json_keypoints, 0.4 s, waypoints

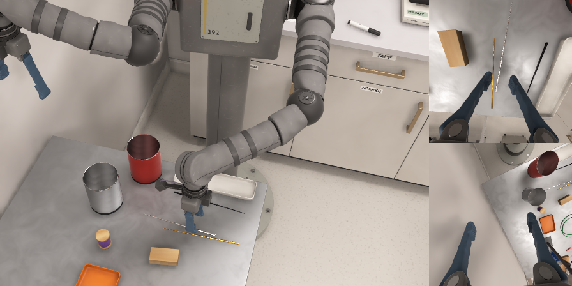R 447 -509 390, 0 0 -100, 37 93 0, 124. L 592 -42 50, 0 0 -100, -98 20 0, 42. Camera 1302 53 1267, -64 -4 -77, -11 99 3
{"right": {"points": [446.6, -508.6, 510.2, 420.0, -575.5, 390.2, 473.2, -441.7, 390.1]}, "left": {"points": [592.2, -42.2, 169.5, 561.7, -35.8, 49.5, 622.9, -48.3, 49.6]}}

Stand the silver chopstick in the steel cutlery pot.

{"right": {"points": [446.5, -508.6, 510.2, 419.8, -575.6, 390.2, 473.0, -441.8, 390.1]}, "left": {"points": [595.8, -41.6, 154.1, 584.9, -39.3, 34.1, 606.9, -43.8, 34.1]}}
